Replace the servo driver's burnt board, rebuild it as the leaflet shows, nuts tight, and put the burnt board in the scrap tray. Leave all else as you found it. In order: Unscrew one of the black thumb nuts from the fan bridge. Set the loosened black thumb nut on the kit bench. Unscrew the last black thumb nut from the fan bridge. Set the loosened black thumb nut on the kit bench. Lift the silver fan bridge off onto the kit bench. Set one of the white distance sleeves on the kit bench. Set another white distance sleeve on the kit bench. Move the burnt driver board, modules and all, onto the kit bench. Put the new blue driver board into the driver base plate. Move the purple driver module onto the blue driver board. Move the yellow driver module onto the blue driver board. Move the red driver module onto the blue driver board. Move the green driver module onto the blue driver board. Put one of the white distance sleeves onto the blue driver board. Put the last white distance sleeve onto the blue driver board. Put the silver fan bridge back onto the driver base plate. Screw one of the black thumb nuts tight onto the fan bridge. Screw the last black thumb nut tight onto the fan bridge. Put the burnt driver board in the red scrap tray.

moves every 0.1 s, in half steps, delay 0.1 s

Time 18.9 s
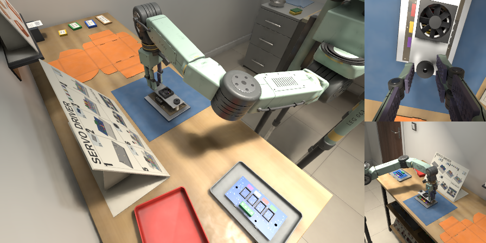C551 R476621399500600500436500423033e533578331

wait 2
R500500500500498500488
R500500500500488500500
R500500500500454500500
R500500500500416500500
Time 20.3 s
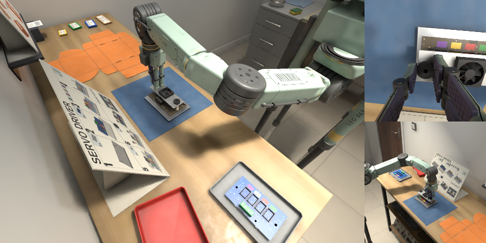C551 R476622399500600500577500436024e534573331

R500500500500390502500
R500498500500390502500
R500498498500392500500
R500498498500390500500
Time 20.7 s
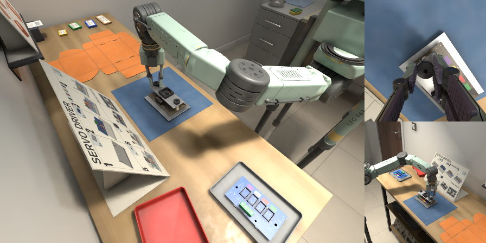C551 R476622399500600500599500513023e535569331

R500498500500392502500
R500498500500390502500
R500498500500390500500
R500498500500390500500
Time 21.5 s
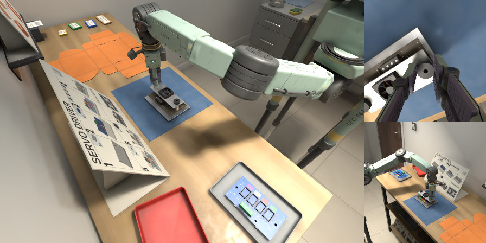C551 R476621399500600499478500597024e537562332

R500498500500392500500e502494502
R500498500500390502500e498506498
R500498500500390502500
R500498500500392500500
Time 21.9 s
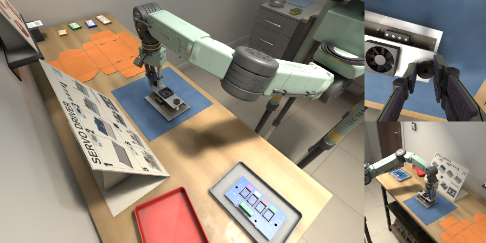C551 R476621399500600499409500541024e537563332

R500498502500392500500
R500498500500400502500
R500498500500436502500
R500498500500476500500
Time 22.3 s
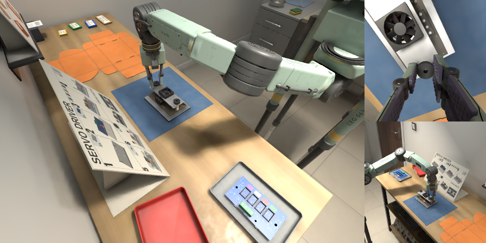C551 R476621399500600500404500473023e538559333

hold
hold
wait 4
R500496502500502500509
R500496502500510500500
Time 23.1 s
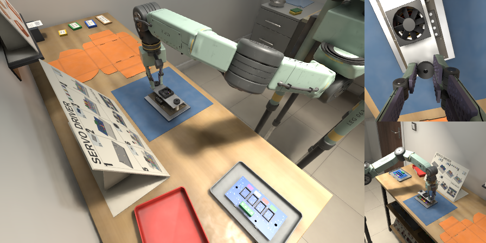C551 R476621399500600499407500463023e538558333

R500496502500546500500
R502498500500584500500
R500502498500604500500
R500502498500608500500
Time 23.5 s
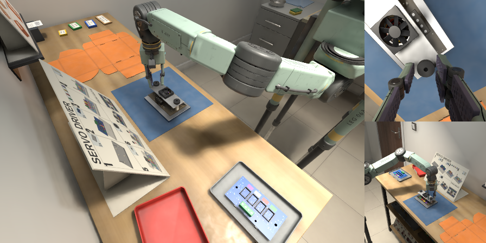C551 R476621399500600500400500506033e537560333

R500502500498610500500
R500500500498608500500
R500500500500608500500
R500500498500610498500e492528496
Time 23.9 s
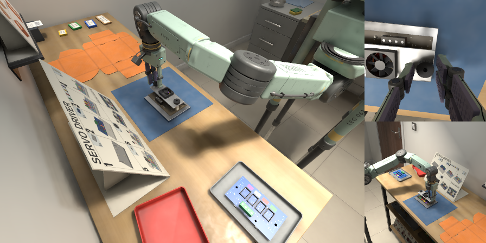C551 R476621399499600500446500584033e536566331

R500500500500608498500
R498500502500606500500
R498500500500610500500
R500500498498610500500
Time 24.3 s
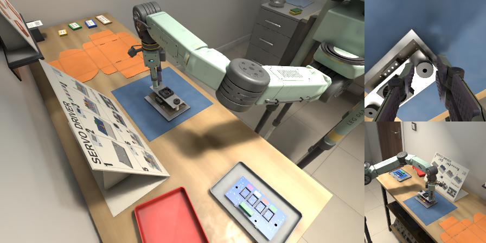C551 R476621399500600500514500599033e535570331

R500502500500610500500
R500500502500608500500
R500500500500610500500
R500500500500610500500
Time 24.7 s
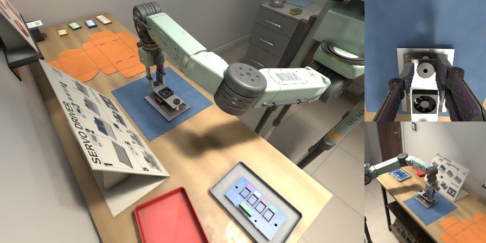C551 R476621399499600500582501557033e534573331

R500500500500608500500
R500500500498610500500
R500500500498608500500
R500500502500608498500
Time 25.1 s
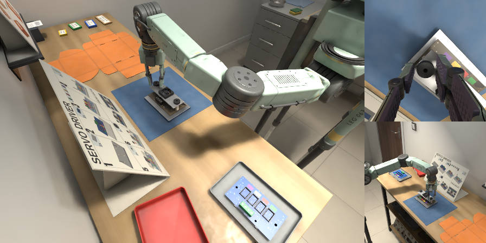C551 R476621399499600499598501478033e533575331

R500500500500608498500
R500502500500608500500
R500500500500608500500
R500500500500608500500e500498500
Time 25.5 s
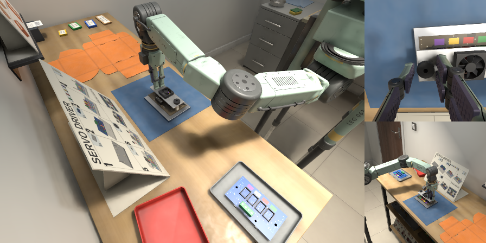C551 R476621399500600500550500413033e533577331

R500500500500608500500e502486500
R502500500498610500500
R500500500498608500500
R500500500500600498500
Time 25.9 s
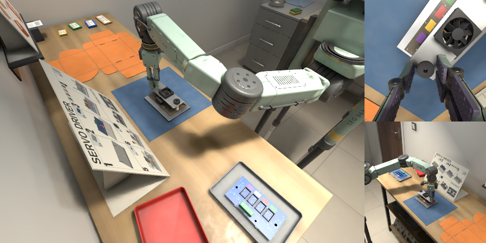C551 R476621399499600499470499404033e533576331

R500500500500562498500
R500500500500522500500
hold
hold
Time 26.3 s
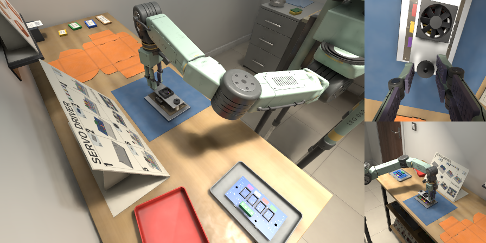C551 R476621399500600499437499423033e533577331

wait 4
R500502500
hold
hold
hold
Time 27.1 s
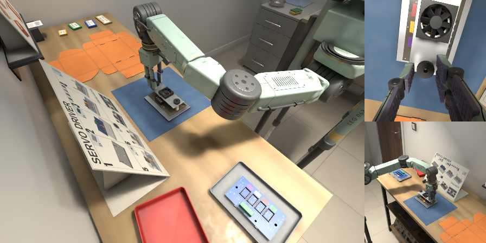C551 R476621399500600499437499422033e533577331

R500500500500498500488
R500500500500490500500
R500500500500454500500
R500498500500416500500
R500498500500396500500
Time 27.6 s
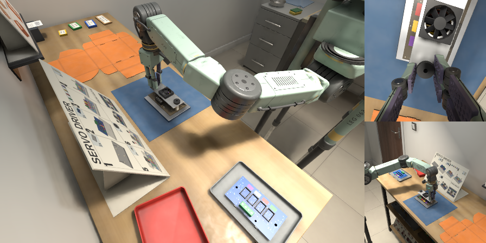C551 R476621399500600499457499410024e533576331

R500498500500390502500
R500498502500392502500
R500498502500390500500
R500498500502392500500
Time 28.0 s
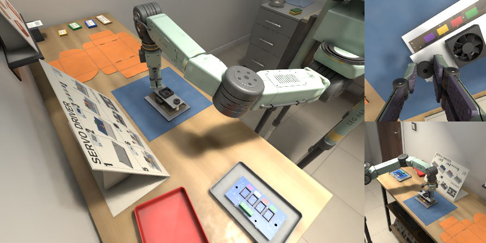C551 R476621399500600499527499404024e533574331

R500498500502392502500
R500498500500392502500
R500498502500390502500
R500498500500390502500
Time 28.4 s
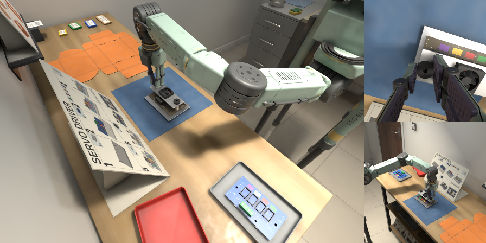C551 R476621399500600499589500454024e534571331

R500498500502392502500
R500498500500390502500
R500498500500390502500
R500498500500392502500
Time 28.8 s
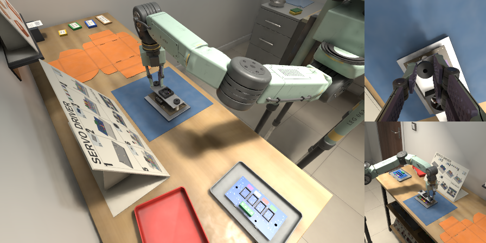C551 R476621399500600499594500535024e535568331

R500498500500390502500
R500498500500394500500
R500498500500390500500
R500498500500390502500
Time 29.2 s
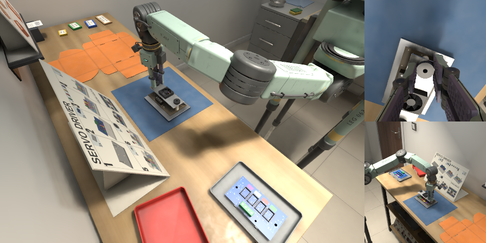C551 R476621399500600499529501596024e536563332

R500498500500392502500e500500500
R500498500500390500500e498510498
R500498500500392500500
R500498500500392502500e500500500
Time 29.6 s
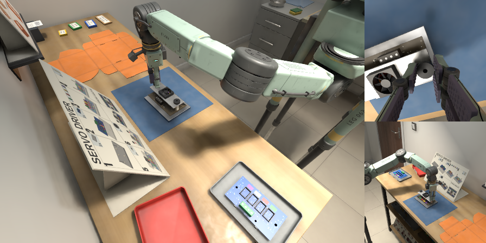C551 R476621399500600499458500591024e536563332

R500498500500392502500e498508496
R500498500500390500500
R500498500500392500500
R500498500500390502500
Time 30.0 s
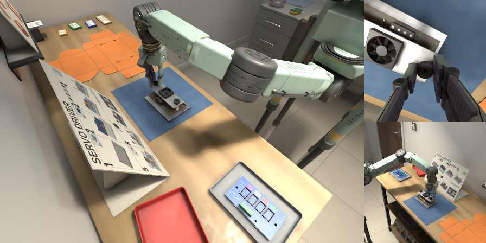C551 R476621399500600499405500532024e536562332

R502498500500398502500
R502498500500436500500
R502498500500478500500
hold
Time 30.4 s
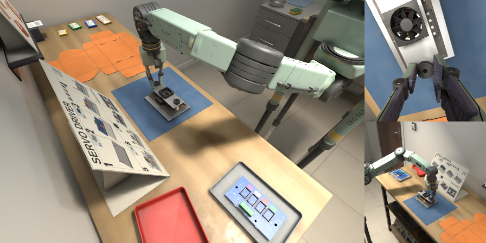C551 R476621399500600499406500465024e538558333

hold
R502498500500502500510
R502498500500512500509
R500498500500548500500
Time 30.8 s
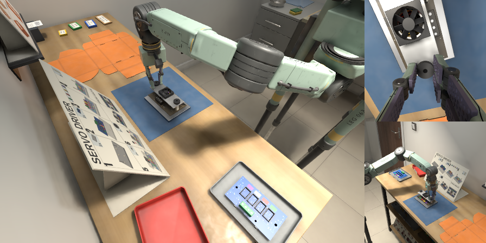C551 R476621399500600499407499464025e538558333

R498500500500584500500
R500502500500602498500
R500502500500610498500
R500502500500610500500
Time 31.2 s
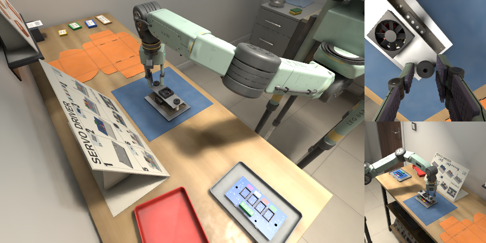C551 R476621399500600500404500527033e536563332

R500500498500608500500
R500500498498608500500
R500500500500606500500
R500500502500608500500
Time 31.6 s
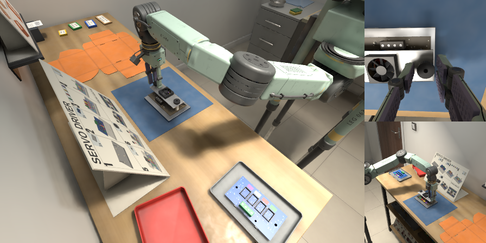C551 R476621399500600499446500584033e536566331

R500500500500610500500
R500500500500610500500
R500500500500606500500
R498500500498610500500
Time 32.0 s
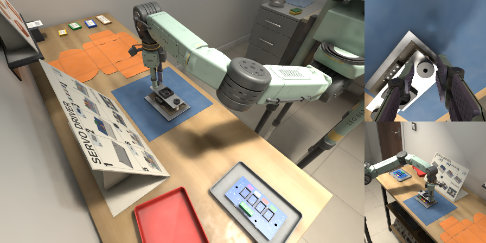C551 R476621399500600500535500594033e535570330

R500500500498608500500
R500500502500608500500
R500500500500608500500
R500500500500610498500
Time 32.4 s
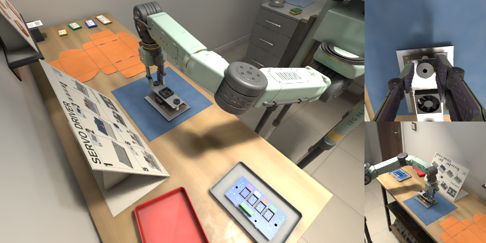C551 R476621399499600499588501548033e534572331

R500500500500608498500
R500502500500610500500
R500500500500610500500
R500500500498608500500e496518502
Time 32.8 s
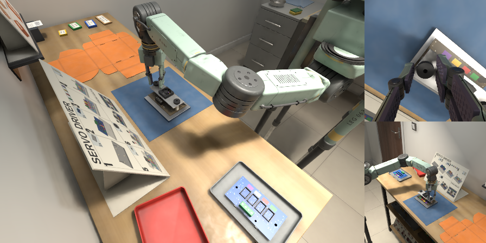C551 R476621399500600500591500458033e533575331

R500500502498608500500
R500502500500610500500
R500500500500608498500
R500500500500610498500e504484500
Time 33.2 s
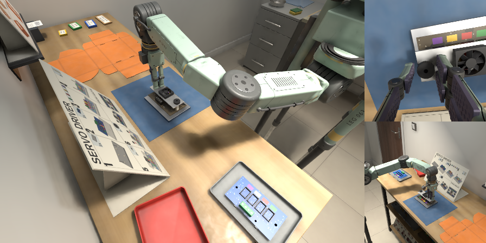C551 R476621399499600500531500405033e532578331

R500500502500610500500
R500498500500606500500
R500500500500602500500
R500500498500564500500
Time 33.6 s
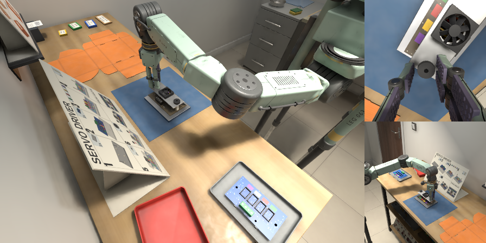C551 R476621399500600500452500412033e533577331

R500500500500520500500
R500500500
hold
R500500500500500500488
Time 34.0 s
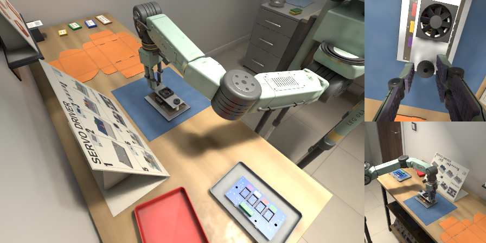C551 R476621399500600500436500423033e533577331

R500500500500498500500
R500500500500490500500
R500500500500456500500
R500500500500420500500
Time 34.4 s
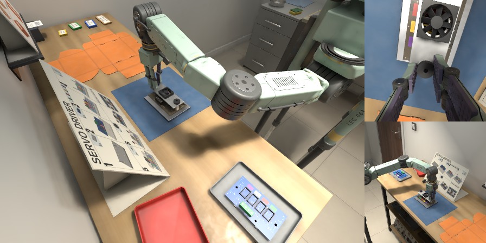C551 R476621399500600500439500421024e533577331

R500500500500404500500
R500500500500400500500
R500500500500398500500
R500500500500398500500
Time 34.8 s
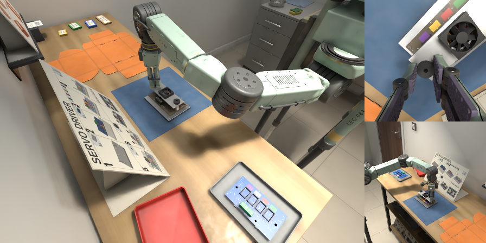C551 R476621399500600500512500401024e533575331

R500500500500398500500
R502500500500398500500
R502500500500398500500
R502500500500398500500
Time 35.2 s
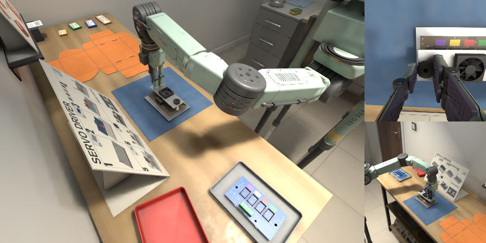C551 R475621399500600500572500430024e534573331

R502500500500398500500
R502498500500398500500
R500498502500396500500
R500498502500396502500
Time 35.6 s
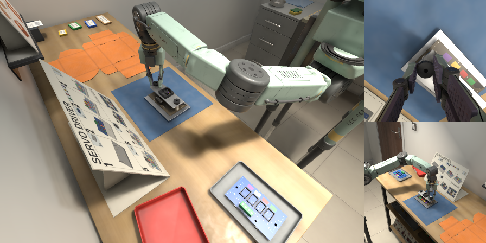C551 R475621399500600500600500500024e535569331

R502496500500398502500
R500498500500406500500
R500498500500442500500
R500500500500480500500
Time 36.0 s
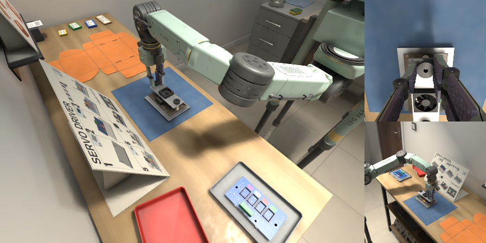C551 R476621399500600499572501569024e536566332

hold
hold
R500492502
R496484502502504500500
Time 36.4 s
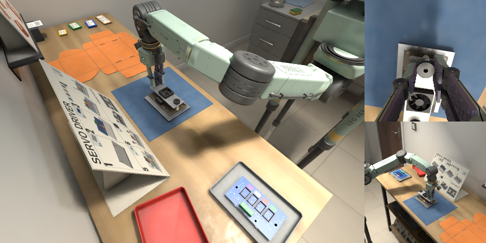C551 R476620399500600499566501575024e536565332

R480476506500526500500
R462474510500550500500
R448482516500564500500
R442496516500568500500
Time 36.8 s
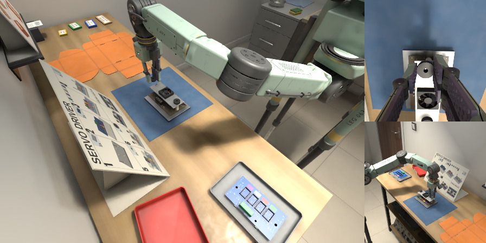C551 R471616400500600500579500561024e534565336

R444516516500568502500
R450532514500570502500
R462548512500572502500
R476558508500572502500
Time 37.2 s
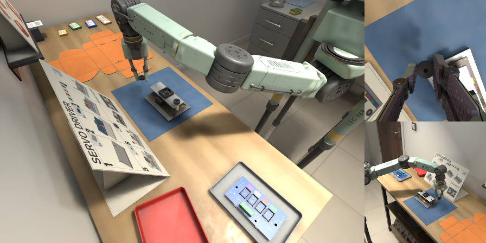C551 R460618403501600500599499514024e529570348

R488564502500572502500
R494562500500568500500
R498552500500550500500
R500542502502532500500
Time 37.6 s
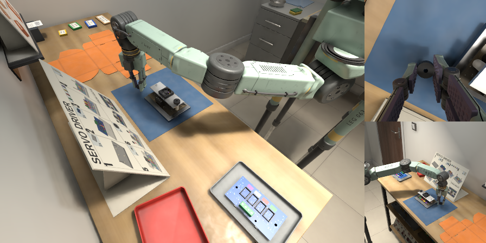C551 R456633404501600500590499457024e527579349

R500522500
R500508498500504500500
hold
hold
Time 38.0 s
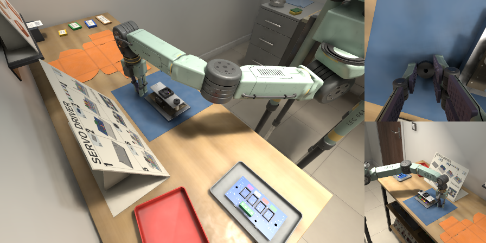C551 R456637404500600500585500448024e527581348

R500500500500498500512
hold
hold
hold
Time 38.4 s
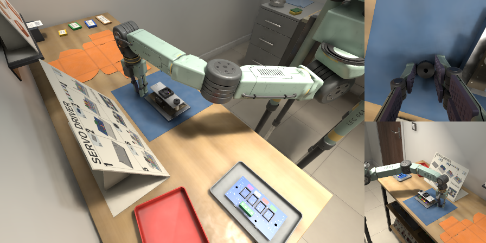C551 R456637404500600500586500448035e527581348

hold
hold
R500490500
R500476500500502500500
R502452500500508500500
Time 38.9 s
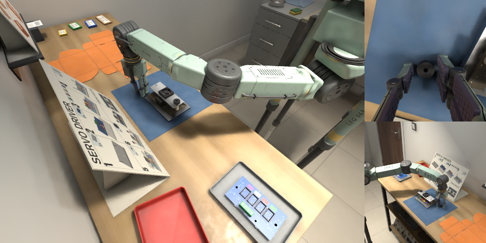C551 R456636404500600500586500448036e527581348

R502430500500518500500
R508420494500538500500
R520420484500556500500
R538436470500564500500
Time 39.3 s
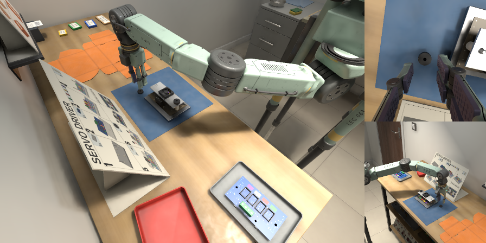C551 R457623404500600500576500435036e528574349

R554454458500566500500
R564476450498566500500
R568492450498564500500
R570500448500564498500
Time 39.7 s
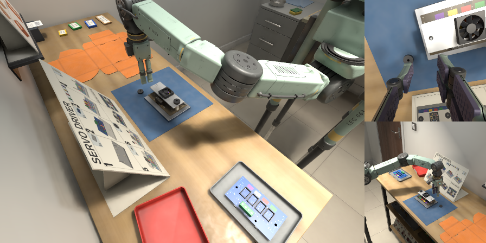C551 R468612395499600500536500407036e533569335

R570502446500564496500
R570502446500564496500
R570502448500564498500
R564506452500560498500
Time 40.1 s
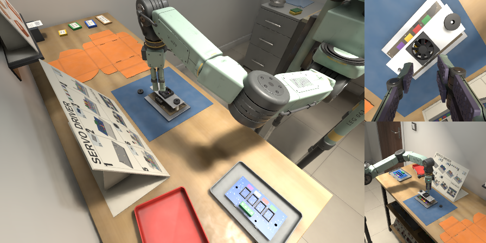C551 R483612384499600500488500401036e542570317

R558510456498554498500e542502446
R544516468498540498500e538488460
R526518482500524498500e522494478
R512514490500512498500
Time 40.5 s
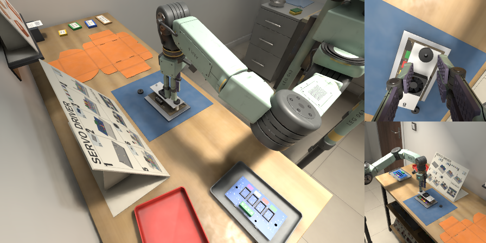C551 R495614375498600499450499413036e551570305

R502506496500504498500
hold
hold
R500514500
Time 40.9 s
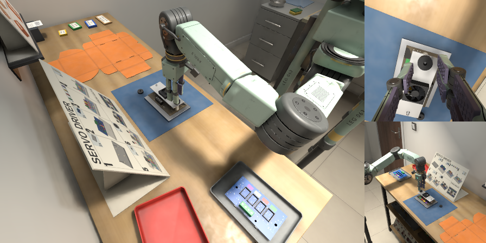C551 R497615374499600499445499416036e552571304

R500528500
R500530500
R500526500
R500516500
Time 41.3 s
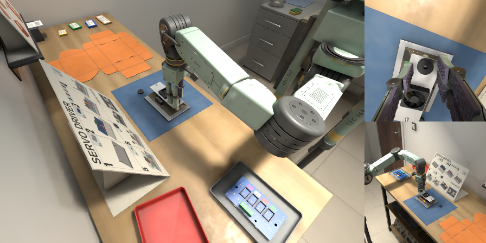C551 R497620374500600499445499416036e552573303

hold
hold
R500498500500500500480
hold
R500500500
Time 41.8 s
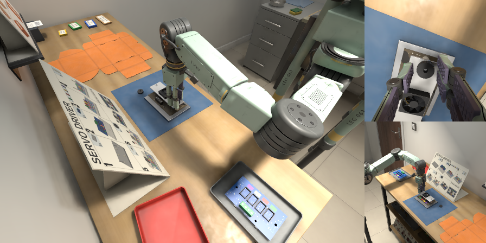C551 R497622374500600499446499416035e552574303

hold
hold
hold
hold
